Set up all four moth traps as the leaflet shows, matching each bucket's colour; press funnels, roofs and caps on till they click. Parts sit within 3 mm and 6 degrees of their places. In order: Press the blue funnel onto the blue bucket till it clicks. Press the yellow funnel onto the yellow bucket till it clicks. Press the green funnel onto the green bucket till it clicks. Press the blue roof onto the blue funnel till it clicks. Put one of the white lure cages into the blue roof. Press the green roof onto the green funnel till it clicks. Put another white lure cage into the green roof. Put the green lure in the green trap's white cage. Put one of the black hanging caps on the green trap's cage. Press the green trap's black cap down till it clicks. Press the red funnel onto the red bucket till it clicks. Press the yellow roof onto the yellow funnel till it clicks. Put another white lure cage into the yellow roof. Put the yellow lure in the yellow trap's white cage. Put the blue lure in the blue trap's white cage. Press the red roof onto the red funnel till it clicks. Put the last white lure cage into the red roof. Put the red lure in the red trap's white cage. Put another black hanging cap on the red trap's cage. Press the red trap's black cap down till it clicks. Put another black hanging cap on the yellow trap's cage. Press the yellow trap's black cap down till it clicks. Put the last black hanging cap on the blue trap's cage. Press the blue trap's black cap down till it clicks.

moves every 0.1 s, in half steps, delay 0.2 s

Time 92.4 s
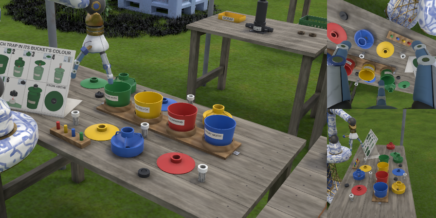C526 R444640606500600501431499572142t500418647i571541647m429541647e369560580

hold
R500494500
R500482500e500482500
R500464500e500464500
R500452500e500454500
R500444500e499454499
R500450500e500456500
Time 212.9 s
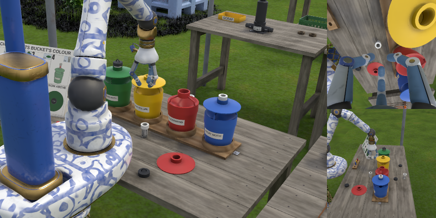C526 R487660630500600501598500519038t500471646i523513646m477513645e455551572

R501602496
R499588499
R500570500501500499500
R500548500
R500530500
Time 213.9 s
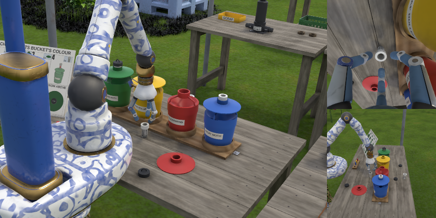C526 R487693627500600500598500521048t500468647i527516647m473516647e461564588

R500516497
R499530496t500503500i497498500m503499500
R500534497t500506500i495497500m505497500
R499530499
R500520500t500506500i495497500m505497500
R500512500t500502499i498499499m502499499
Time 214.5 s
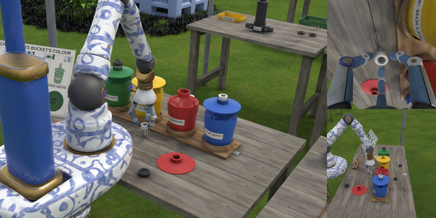C526 R487699626500600500598500521041t500472647i524514647m476514647e463566591

Rt500508497i490494496m510494496
R500502500t500502500i498499500m502499500
Rt500508497i490494496m510494496
R500498500t500517492i479488488m521488488
R500490500t500524487i471483480m530483480
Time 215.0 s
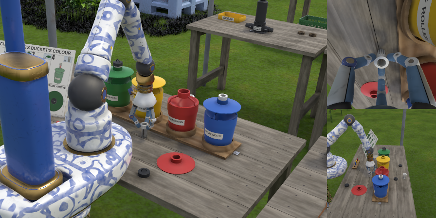C526 R487701626500600500598500521030t500477646i520512646m480511646e464568592

R499478499t500521489i474485482m527485482
R499456499m526485483
R501434499t500521489i474485483m527485482
R501412499t500522488i472484482m528484481
R501400501
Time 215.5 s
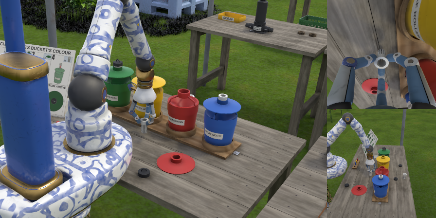C526 R487695626500600501598500521026t500479645i518511645m482510645e462565590

R500392508
R501392518497502500500t500523488i472483481m529483480
R502394537
R504402552500504500500e485492490
R506410567500506500500
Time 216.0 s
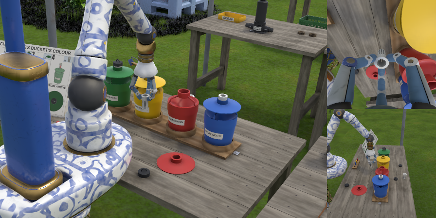C526 R487668629500600500598500521026t500479645i518511645m482510645e456553576

R506422578500506500500
R506438589500506500500
R508452596500506500500
R506472589500506500500
R505488576500504500500
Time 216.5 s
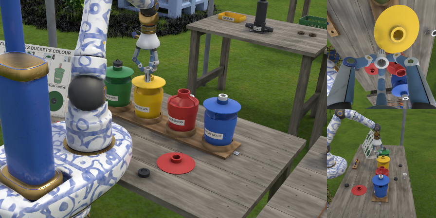C526 R488647648500600500599500516026t500479645i518511645m482510645e454555578

R504500555500504500500
R503506534
R501506516
hold
hold
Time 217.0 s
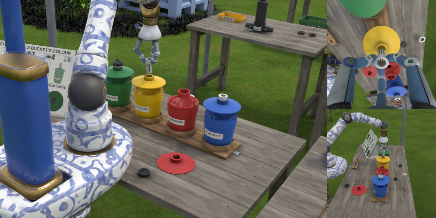C526 R489645663500600499599500513026t500479645i518511645m482510645e456565591

hold
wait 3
R499504499
R497510497
R499514499
R500516500
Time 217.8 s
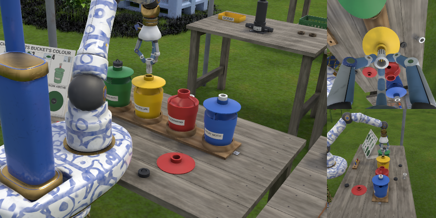C526 R489646663500600500599500513026t500479645i518511645m482510645e457565591

R500520500
R500524500
R500528500
R501534499
R501534499
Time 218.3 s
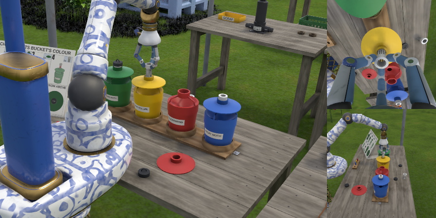C526 R489651663500600500599500513026t500479645i518511645m482510645e456566592

R500532500t500517492i478487487m523487486
R499522499t500506498i492495497m508495497
R499514499t500499500i501500500m499500500
R500506500t500499500i501501500m499501500
Rt500499499i501501499m499501499
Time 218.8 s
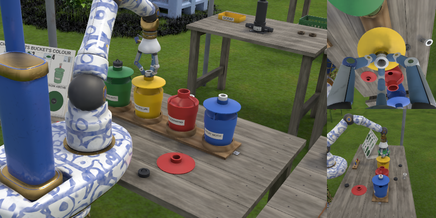C526 R489659663500600500599500513028t500478646i519511645m481511646e457568594

Rt500498500i501501500m499501500
Rt500494500i505503500m494503500
Rt500493501i506503501m493504501
hold
R500498500t500497501
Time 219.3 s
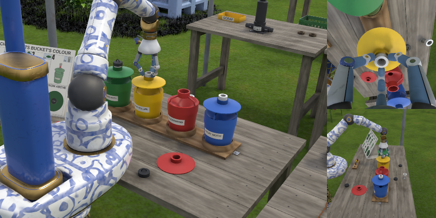C526 R489660663500600500599500513037t500473645i523513645m477513646e457569594

R499490499i502501500
R499478499
R493460496500498500500i501501500
R485450490500496500500
R463458480500490500500
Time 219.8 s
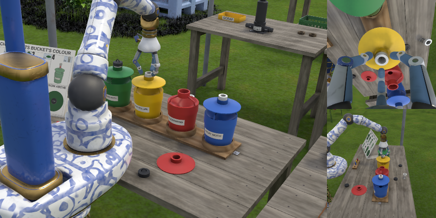C526 R489656663500600500599500513047t500469647i527516646m473516646e457568593

R441476468500484500500t500503500i499499501m502499500
R421502460500480500500t500508500i494496501m507496500
R411524455500478500500t500503499i496498499m504498499
R409540452499476501500t500516494i480489491m520489491
R410548454499478501500t500503500i497498500m503499500
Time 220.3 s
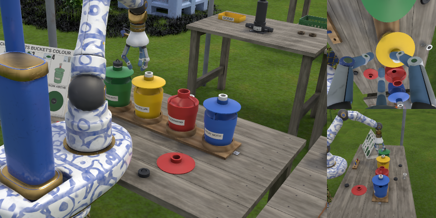C526 R475651655500600501597500525039t500473647i525514647m476514647e451559585

R413554457500478500500i499499502m501499502
R413554457500478500500t500501501i498499501m501499501
R414554455499478501500t500519491i477487486m522487486
R414554455499478501500t500504499i495497498m505497498
R413556454499478501500t500494503i507504504m493504504
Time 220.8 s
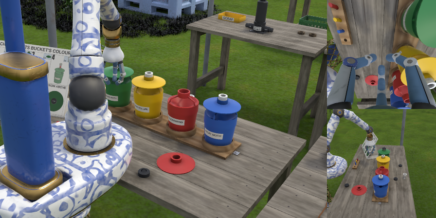C526 R452664643500600501590499544022t500480645i516509645m484509645e443554578

R414554455500478500500
R414554455500478500500
R411554455500478500500
R414554458500478503500
R417554458500478503500
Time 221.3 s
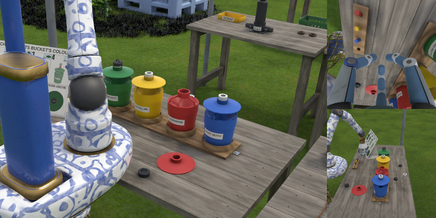C526 R429679631501600500579499562026t500479647i518510647m482510646e435555577

R432550463500482500500
R447546471500486500500
R466536483
R483526491500496503500
R494512497
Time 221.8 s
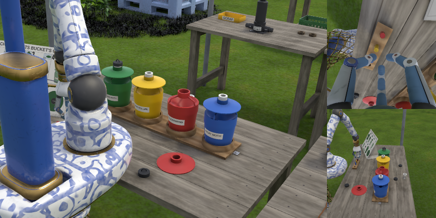C526 R411692622501600500568500573027t500478647i518510647m482510647e425560580

hold
R500500500500500500500
hold
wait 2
R496514493500496500500
R490530487500494500500t500503500i497498500m502499500
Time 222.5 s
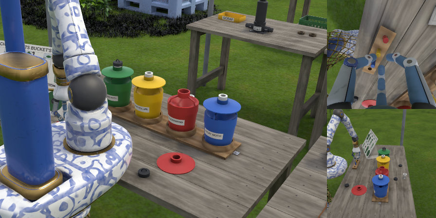C526 R410695621500600500567500574027t500478647i518510647m482510647e423562582

R490536490500494500500t500505500i495497500m504498500
R494530494500494500500t500505500
R499522499t500505500i495497500m504497500
R500514500500498500500t500505500m504497500
Rt500503499i496498498m504498498
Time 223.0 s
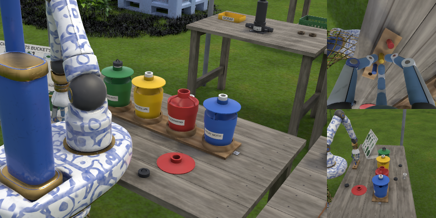C526 R408701619500600500564500577019t500482647i515508647m484509647e421566585

Rt500509496i488493493m512493494
Rt500516491i479488486m520489487
R501498499t500520489i476486483m524486483
R501490499t500519489i476487483m524487483
R503476500
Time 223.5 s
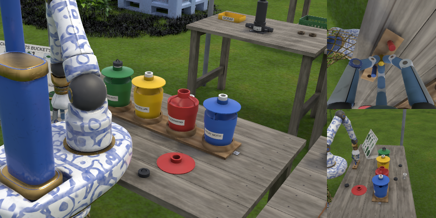C526 R408703619500600500563500578009t500488646i510505646m489506646e420567586

R507456504
R517440509
R539432520
R561432533500502500500
R577436542
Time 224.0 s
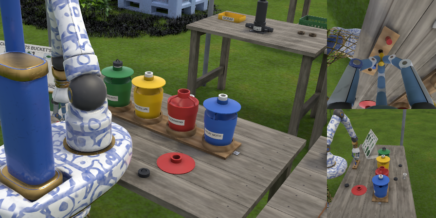C526 R410695620500600500563500577008t500488646i510505645m489506645e424561582

R583440545e541480485
R586442545499502499500
R584442546
R586442545
R586440545500502500500
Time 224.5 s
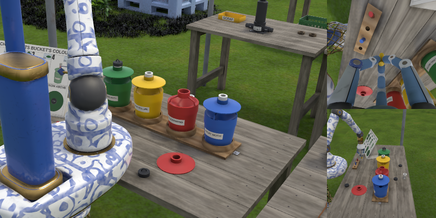C526 R429678631499600500564500577008t500488646i510505645m489506645e436555577

R584442546
R584442546500502497500
R586442545500502497500
R586440545
R586442545500502500500
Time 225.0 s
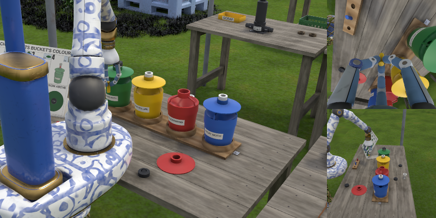C526 R451662643500600500565500576008t500488646i510505645m489506645e445553576

R584442546
R584446546500502500500
R586454545
R577474542501502499500
R566492536m523486483
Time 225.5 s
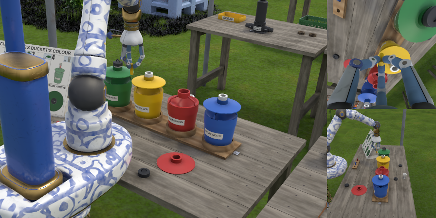C526 R473647655499600500566501575008t500488646i510505645m489506645e453557581

R544506524501502499500
R525512514
R511508506
hold
hold
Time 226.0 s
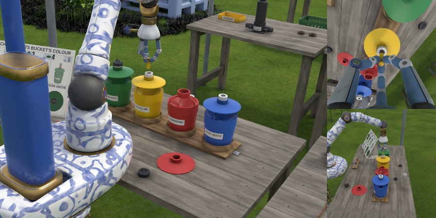C526 R488645663500600500567500574008t500488646i509505645m489506645e460564589

R499500499
hold
hold
hold
R499504499497500503500
R499510499496500504500
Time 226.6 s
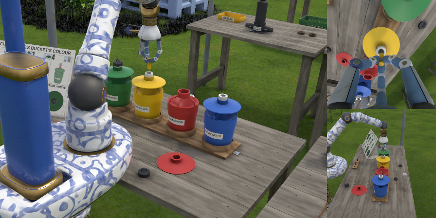C526 R489645663500600501567500574008t500488646i509505645m489506645e460564589

R500516500
R500518500
R499522499
R500524500
R500524500i478487484
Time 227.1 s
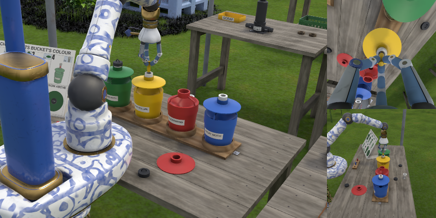C526 R488649663498600499567502574008t500488646i509505645m489506645e461565590

R501522499t500514492i483490489m518489488
R501520499t500505498i494496497m507496497
R500514500t500499500i500501500m499500500
R500508500t500499500i501501500m499501500
Rt500498499i501501499m499501499
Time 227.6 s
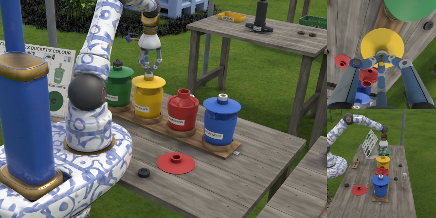C526 R489655663498600499567502574009t500487646i510506646m488506646e462567592

Rt500498499i502501499m499501499
Rt500494500i506503500m495503500
Rt500494501i506504501m494503501
Ri505503501m496503501
hold
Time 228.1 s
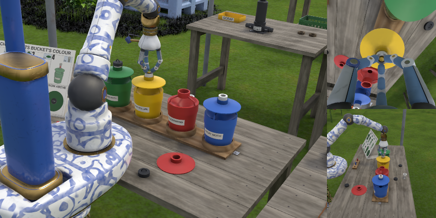C526 R489655663498600499567502574019t500482646i514508645m484508646e462567592

Rt500499500
hold
Ri501500500
hold
R500498500
R497490497
R490482493
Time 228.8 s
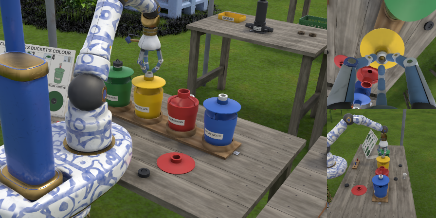C526 R489655663498600499567502574026t500479646i518510646m482511646e462567592

R472478480
R454480467
R434496453
R421518446500502500500
R416536443
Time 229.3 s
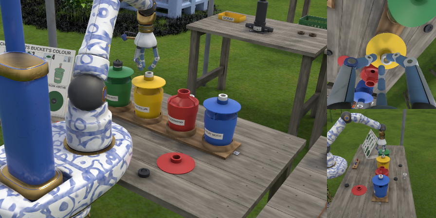C526 R483651659498600499567502574026t500479646i519510646m482511646e458562587

R417546444
R420552444500500500500
R418554443
R418552443
R417552444500502500500
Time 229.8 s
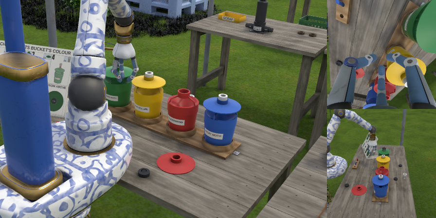C526 R462661644499600499568501573026t500479646i519510646m482511646e450554578

R418552446
R418552443
R420552444
R420552444
R421552446
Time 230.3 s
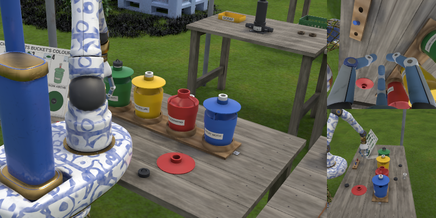C526 R441675629500600500569500572026t500479646i519510646m482511646e441552574

R423552447501502501500
R434550456
R449544466500500500500
R470534479
R486524489
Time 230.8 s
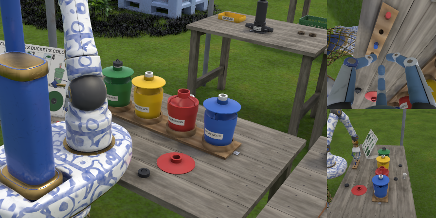C526 R421689615500600500570500572026t500479646i519510646m482511646e430555576

R494512494
R499504499
hold
hold
hold
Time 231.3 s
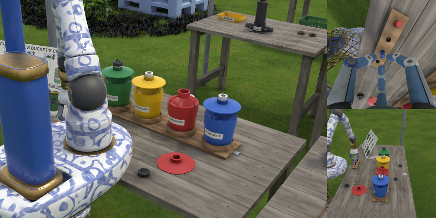C526 R417695612500600500569500572026t500479646i519510646m482511646e426558579

R501516501
R503532503t500502500i498499500m502499500
R501536504t500504500i496498500m504498500
R501530501
R500522500t500504500i496498500m504498500
R500512500t500504500i496498500m504498500
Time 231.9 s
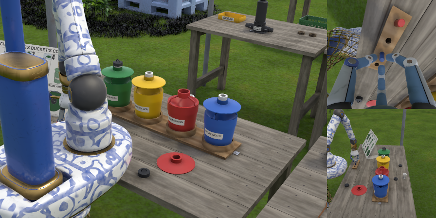C526 R417700613500600499569500572023t500481646i517510646m483510646e426562583

Rt500504500i496498500m504498500
Rt500502499i496498498m504498498
R500500500t500509496i488493493m512493493
R500498500t500516491i479488486m521488486
R501490501t500520489i476486483m524486483
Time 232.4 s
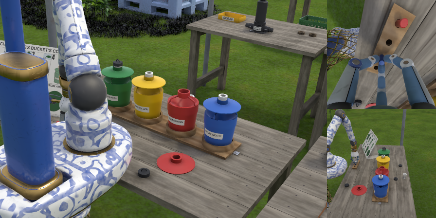C526 R417703613500600500569500572012t500486646i512507646m488507646e425564585

R503478500
R510458499t500518489
R521442499
R548442500
R575448499
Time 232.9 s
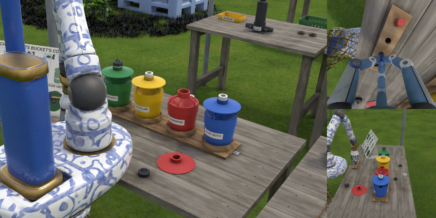C526 R418698613500600500569500572008t500488645i510506645m490506645e427561582

R595454499500498500500
R605458498
R608460498499498499500
R606462500
R606460500
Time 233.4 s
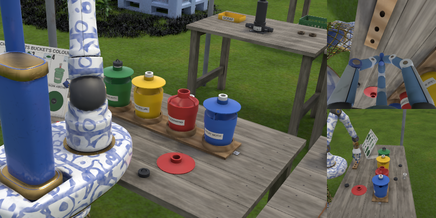C526 R437685613499600500569500573008t500488645i510506645m490506645e441551572

R606460500500498497500
R606462500
R606462500499498499500
R606460500
R605460498
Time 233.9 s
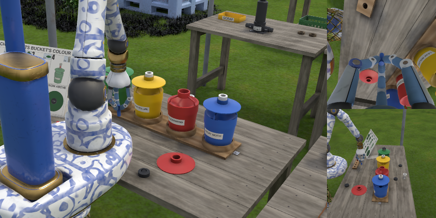C526 R465674613500600500568500574008t500488645i510506645m490506645e452547564

R608460498500498497500
R606462500e523504503
R606462500499498499500e524508507
R603460500e528510509
R608460498
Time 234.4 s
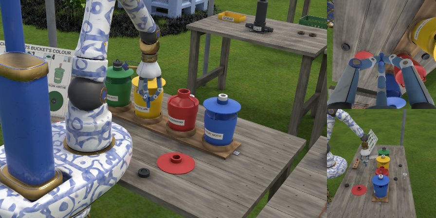C526 R493664613500600500566500575008t500488645i510506645m490506645e460547562

R606462500500498500500
R606462500i478487484m522486484
R606460500500498497500
R606460500500498497500
R606462500
